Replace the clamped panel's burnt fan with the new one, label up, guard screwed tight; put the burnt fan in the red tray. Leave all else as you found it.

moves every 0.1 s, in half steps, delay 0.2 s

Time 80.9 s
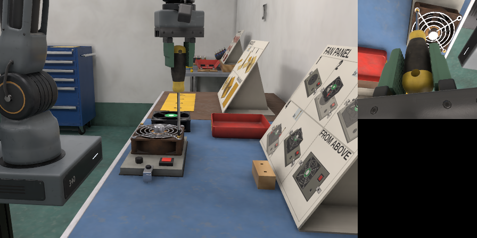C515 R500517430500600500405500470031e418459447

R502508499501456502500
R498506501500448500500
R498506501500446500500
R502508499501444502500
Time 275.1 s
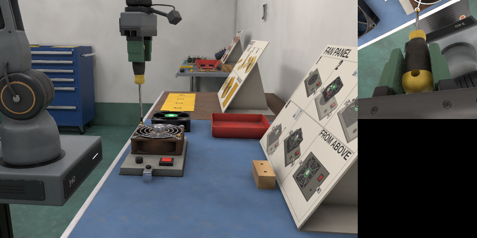C515 R476517458499600500472500404031e393459448

R502506499501442502500
R501508497501440502500
R501508497501440502500
R501506502498442501500
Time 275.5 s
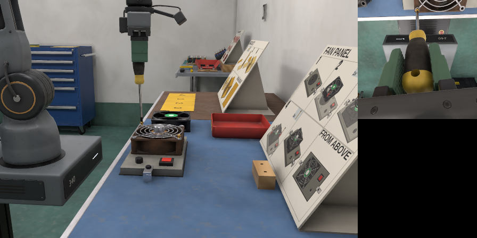C515 R476517458499600500515500401031e393459448

R501506502498440501500
R500508500500440500500
R500508500500442500500
R499506498500442500500
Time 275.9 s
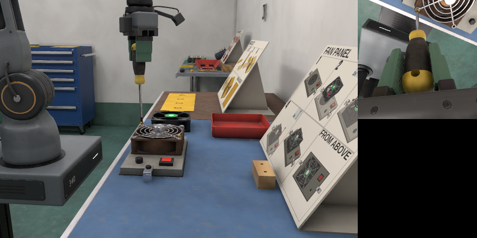C515 R476517458499600499556500417031e393459448

R499506498500440500500
R499508498500440500500
R499508498500440500500
R502502499501456502500
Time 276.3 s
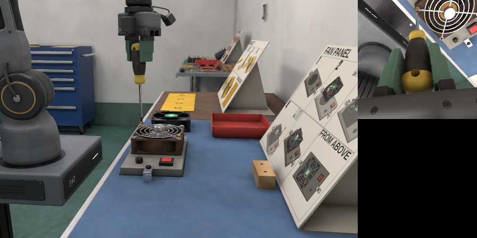C515 R476517458500600499585500448031e393459448

R502496499
R501496502498502501500
R498496501499508498500
R500500500500508500500
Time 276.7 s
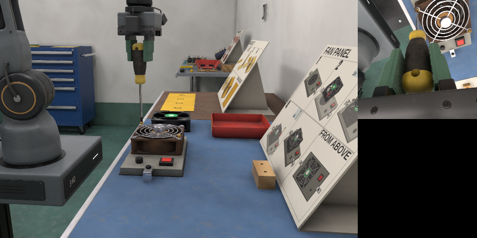C515 R476516458499600499595501470031e393459448

R502500499
hold
hold
hold
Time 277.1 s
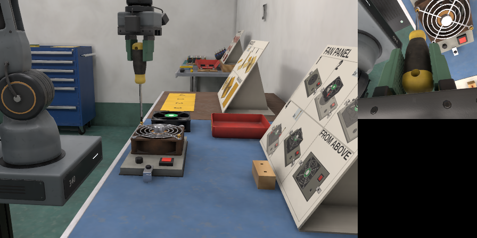C515 R477516459499600499594500466031e393459448

hold
R500488500
R500476500
R509468496498498501500
R521466492496494501500
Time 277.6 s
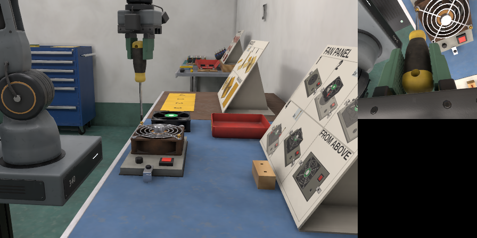C515 R477514459499600499594500466031e393459448

R530474489492494501500
R538484481490494502500
R542496480488496502500
R545504483486498503500
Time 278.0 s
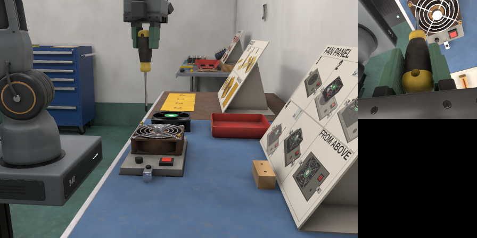C515 R481508457499600495595500469031e397458449

R544506481486498503500
R545506478486496503500
R545506476486496503500
R544506481484496504500
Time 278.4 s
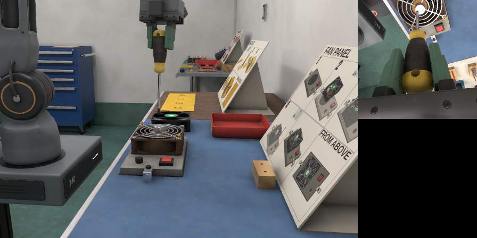C515 R491509452496599485596500471031e407458450

R543506479484498504500
R543506477486498503500
R543510477486496503500
R541512478486496503500
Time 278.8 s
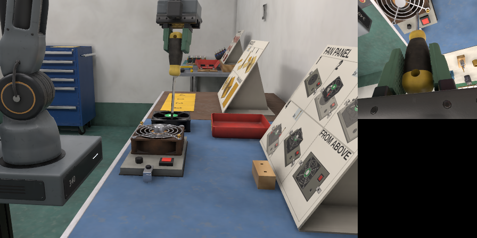C515 R500510448493596474596500473031e418459451

R539512479486496503500
R541512478486498503500
R543514479484498504500
R542516480484496504500
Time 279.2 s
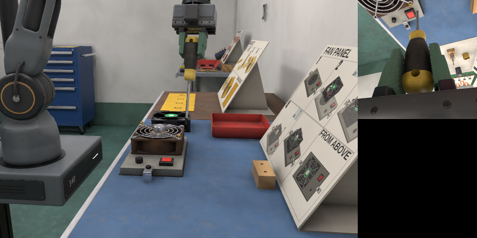C515 R509513443491593465597500476031e428461452

R530522478485496501500
R526532477485498501500
R524542480484498504500
R524546480484498504500
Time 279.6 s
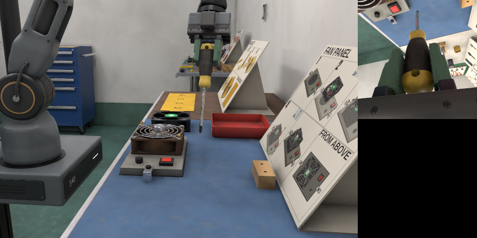C515 R517517438490588454598500478031e437464453

R520546479484498502500
R517548478484498502500
R519548478486498503500
R519548478486498503500
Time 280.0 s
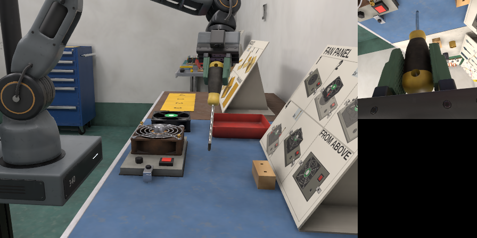C515 R522527434489582444598500479031e444468453

R519550478484498504500
R517550478484498504500
R516538481488498502500
R509522486492498501500
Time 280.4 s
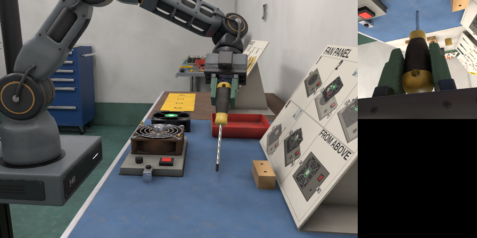C515 R526538429487575435598500481031e452472454

R506508493496500500500
hold
R500500500
hold
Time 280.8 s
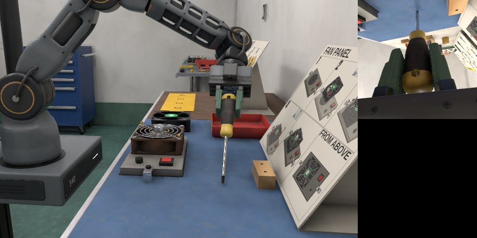C515 R528542426487572431598500481031e456475454

R501502502498500501508
R501504502
R501506502500500500500
R500508504502500499500
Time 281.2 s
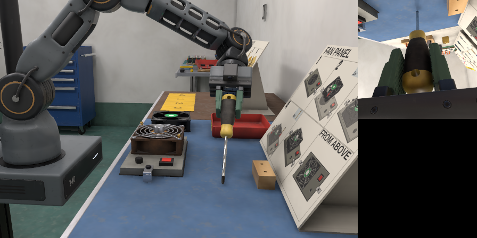C515 R528543426487571431598500481031e456476454

R500510511504500499500
R502512512508500499500
R500512511510500498500
R502514510510500498500
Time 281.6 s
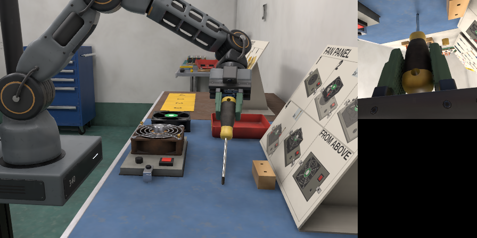C515 R528545428488572432598499481032e456476454

R502516512510500498500
R502516512510500498500
R502514512510500498500
R501516513510500498500
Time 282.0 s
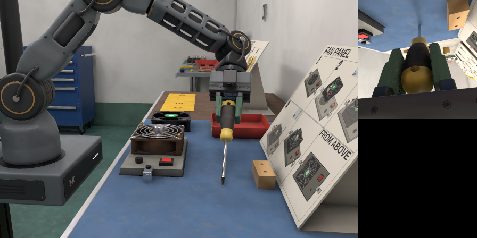C515 R529547431488577437598500481032e457476455

R501514513512500498500
R502514512513500499500
R502514512513500499500
R504516511512502498500
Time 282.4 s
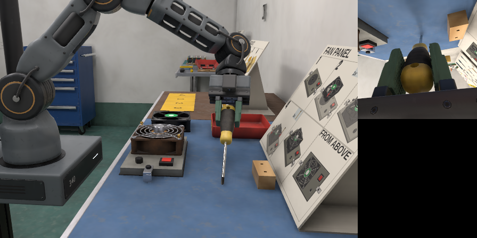C515 R529551433490582443598499482032e457476455

R501514508514500497500
R501514508514500497500
R503516507512500498500
R502518510512500498500
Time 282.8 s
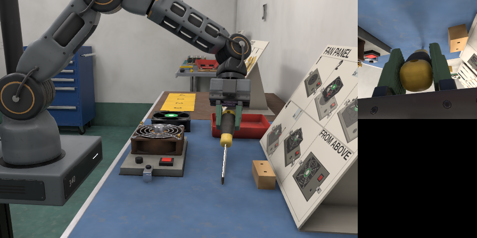C515 R530554435491586451598500481032e457476454

R501516508514500497500
R500516506516500496500
R505516507515500499500
R505518507515500499500
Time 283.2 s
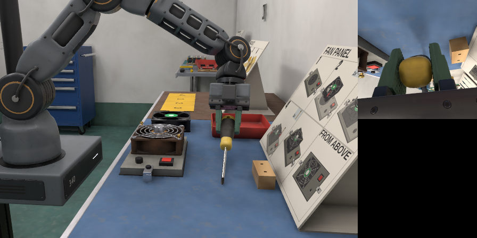C515 R530557437493591459598499481032e457476453

R504518509514500497500
R502516510514500497500
R501516508516500496500
R501516508516500496500
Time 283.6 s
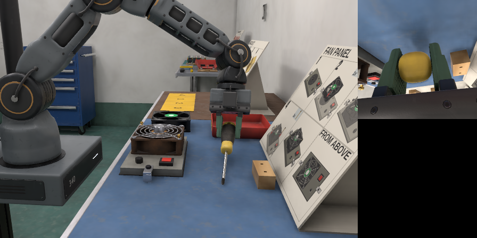C515 R531561439494594468598500481032e457477452

R500516506516500496500
R503516507516500498500
R504514505516500498500
R501516508516500496500
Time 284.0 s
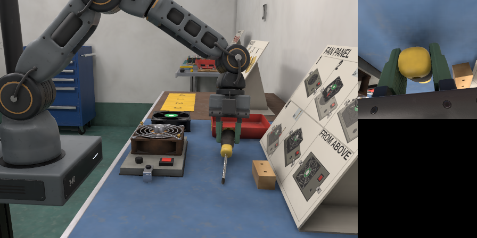C515 R531564441496598478598499481032e457477451

R498516507516500496500
R500516506516500498500
R501516504516500498500
R500512506
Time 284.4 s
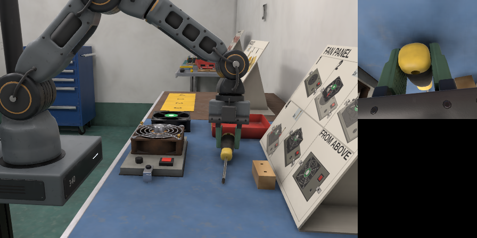C515 R531568442498599489598500481032e458477449

hold
hold
hold
hold
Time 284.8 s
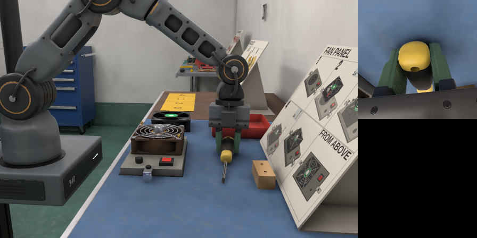C515 R531570443499600495598500482032e458477448

R501500497502500499500
R502502499
R499504498504500499500
R501504502
R503504501504500500500
R502504499506500500500
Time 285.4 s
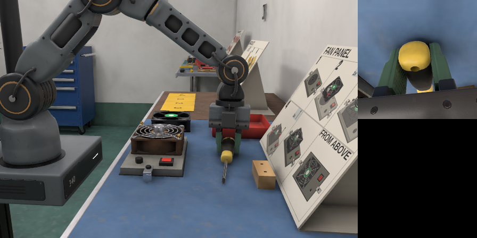C515 R531570443500600496598500482032e458477448

R500504500
R500500500500500500500
R499500503500500500500
hold
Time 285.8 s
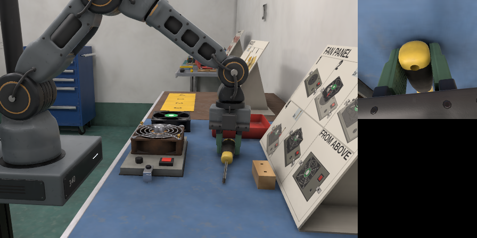C515 R532571443500600499598500481032e459478447

hold
R499500498
hold
R499500498500500500516
R500500500502500499500
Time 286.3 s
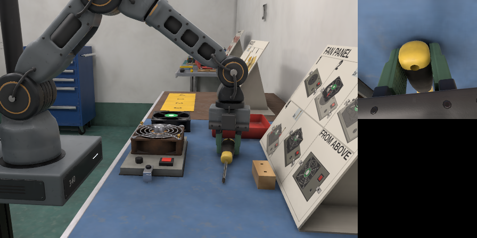C515 R532571443500600499598500481032e458478447

hold
hold
hold
hold
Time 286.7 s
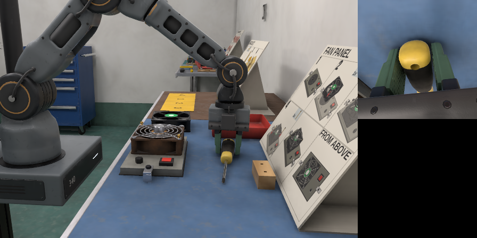C515 R531571443501600500598499481040e458477447

hold
hold
R500488500
R500472500
R498454501
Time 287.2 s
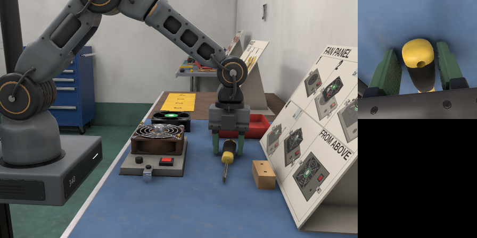C515 R531571443501600500598499481048e458477447

R496444500500502500500
R490444495501510502500
R481452490501518502500
R471458485500526500500
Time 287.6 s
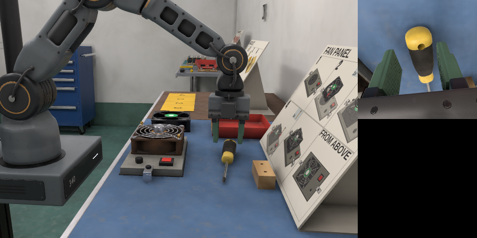C515 R531562443501600500598499481048e455474447

R462464485500530500472
R461470483501532502500
R466476483501532502500
R469486486500532500500
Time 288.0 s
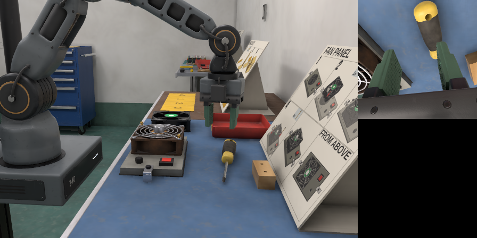C515 R525552441500600500593500464048e447469447

R470494488500534500500
R472500489500534500500
R472502489500532500500
R472502489501532502500
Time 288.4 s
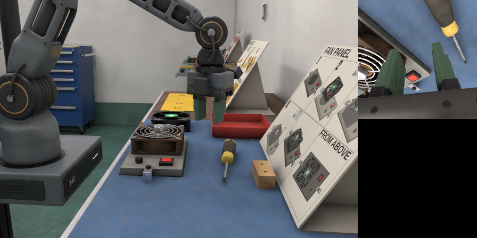C515 R518549437500600500582500442033e441466446

R472502489501532502500
R472502489500532500500
R472500489500532500500
R470502490500532500500
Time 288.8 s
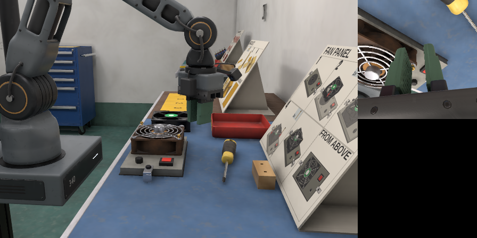C515 R512550435500600501565501424020e436464446

R470502490500532500500
R470506488500532500500
R474512489500530500500
R479520491500522500500
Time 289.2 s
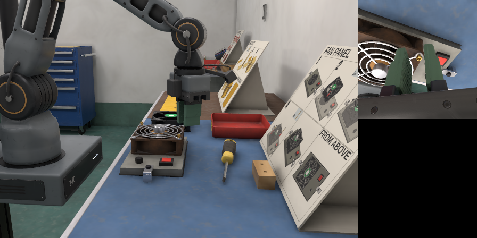C515 R506550433500600501545500410020e431462445

R483520494498514501500
R490512497498508501500
hold
R500500500
